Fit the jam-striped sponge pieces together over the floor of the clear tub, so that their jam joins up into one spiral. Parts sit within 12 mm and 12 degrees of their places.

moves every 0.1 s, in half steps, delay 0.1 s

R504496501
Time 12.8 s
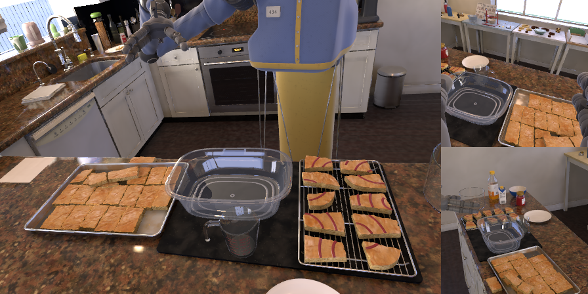C533 R440553480504529404400495495152t500408677i515590678m485590678e391589637

B503503500
B511512500
B521523499
B529532499
B534538499
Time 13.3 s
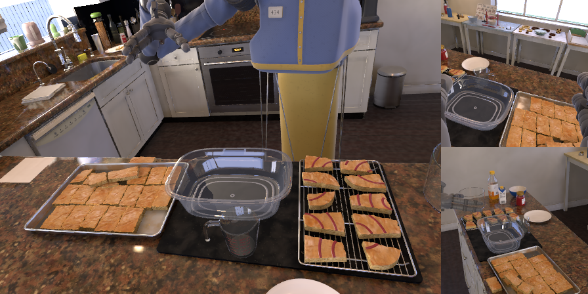C533 R444553469504529404400495495152t500408677i515590678m485590678e395589624

B537541499
B536540500
B532536500
B525528500
R502496508 B517519500
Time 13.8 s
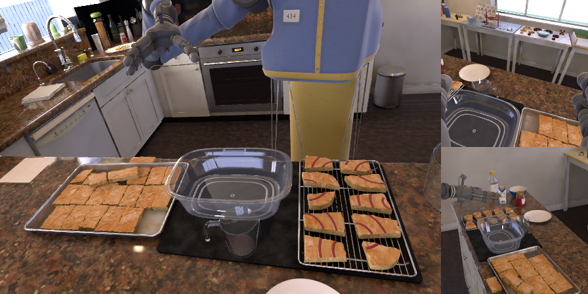C533 R452553442503530405400495495152t500408677i515590678m485590678e404589601

hold
hold
hold
hold
hold
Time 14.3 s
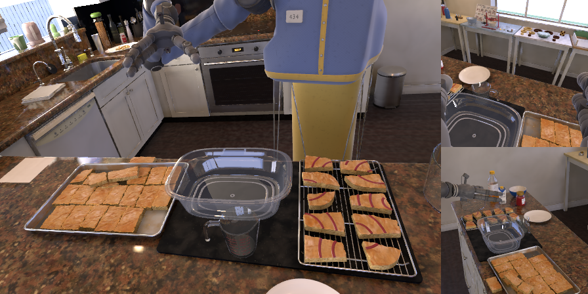C533 R452553441503529404400496495152t500408677i515590678m485590678e404589598

hold
hold
hold
hold
hold
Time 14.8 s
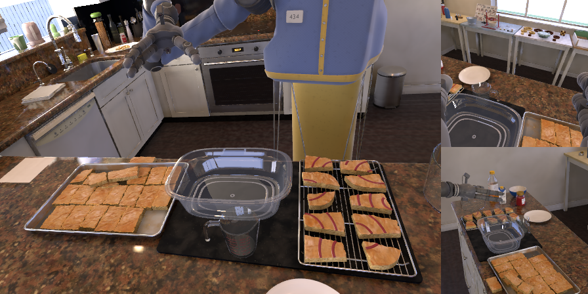C533 R452553440503529404400495495152t500408677i515590678m485590678e404589598

R514498492505502496500e495502474
R523500485512506490500e482488445
R526502480513506488500
R527502484513506488500
R526500488514508490500
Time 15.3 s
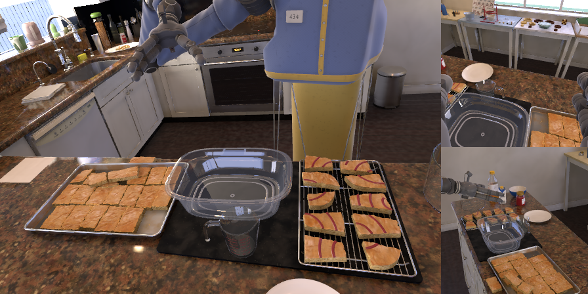C533 R457555437502537407400504499152t500408677i515590678m485590678e400585584

R526500488514508490500
R527500486514506490500
R527500484514506490500
R525500487514508490500
R525500487512508490500e489450455
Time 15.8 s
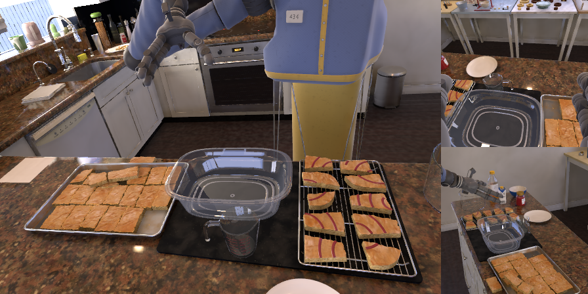C533 R463556433500548412401514508152t500408677i515590678m485590678e396575563

R525500487512508490500e485434471
R524500489512508492500e484428480
R526500488512508492500e484424482
R528500488512508490500e487422485
R526502488512508490500e492424486
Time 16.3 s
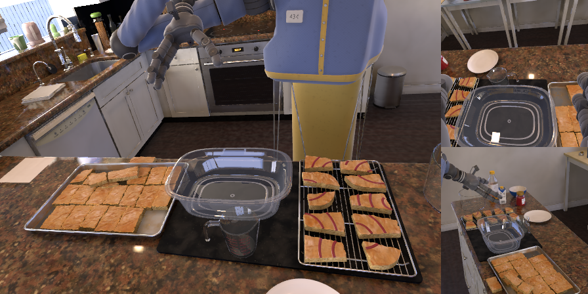C533 R469557429498557418404521518152t500408677i515590678m485590678e392554553

R526500488510510491500e493428483
R526500488510510491500e497428482
R526500488512508490500
R526500488512508490500e504436478
R529504485512512490500e504420478
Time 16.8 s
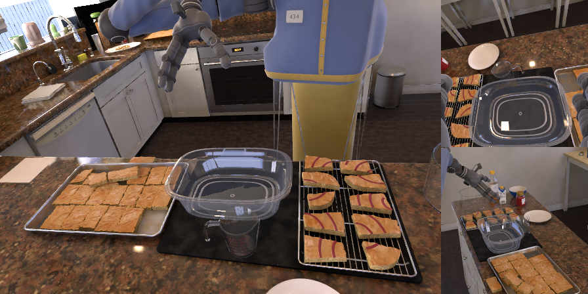C533 R474559426496565424408528529152t500408677i515590678m485590678e392534543

R535502486512514490500e511412466
R539504485513516488500e517416458
R537504483515516487500e521424457
R543504482517518487500e527420449
R552506479518524484500e541406432
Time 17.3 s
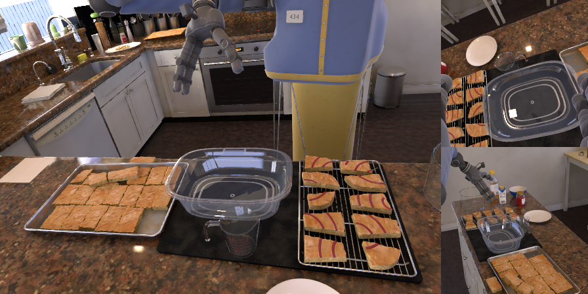C533 R484561421493575434418533547152t500408677i515590678m485590678e398509528

R562508476520530484500e553402416
R571512473522536481500e567404408
R580514473524542481500e583398404
R584514474522544483500e597388410
R587514475520546484500e607382424
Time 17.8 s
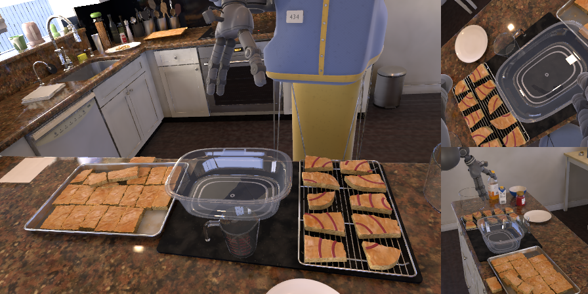C533 R502566414486588455447532579152t500408677i515590678m485590678e421478501

R586514480516546485500e615386436
R587514483515548485500e623394444
R587516485513548488500e629406449
R588516487514548490500e634418451
R582514489510546491500e607454451
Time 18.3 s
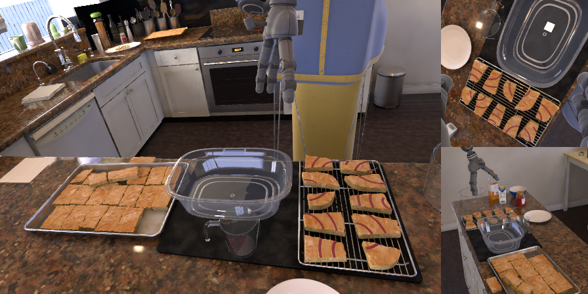C533 R525572410481595476493523597152t500408677i515590678m485590678e458449484

R571514492506540492500e571494450
R555512497505530495500e556496463
R544508500503524497500e555482480
R527502501499514498500e535484492
hold
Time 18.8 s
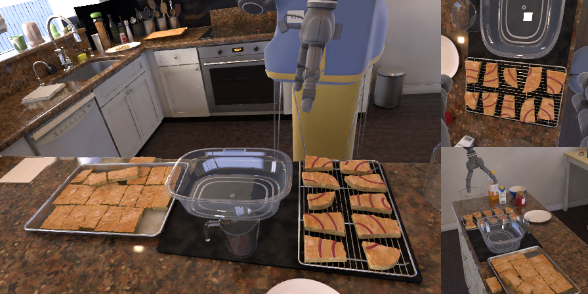C533 R539575409479597485521519596152t500408677i515590678m485590678e476444477

hold
R502498501
hold
hold
hold
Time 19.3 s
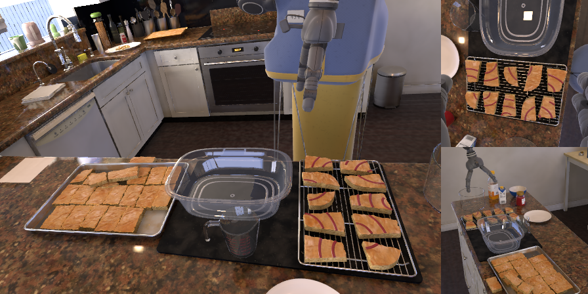C533 R539575409479597485521520596152t500408677i515590678m485590678e475444477

R509496502
hold
hold
R502500499t500501500i500499500m500499500
R505514495500498500500t500509500i500491500m500491500
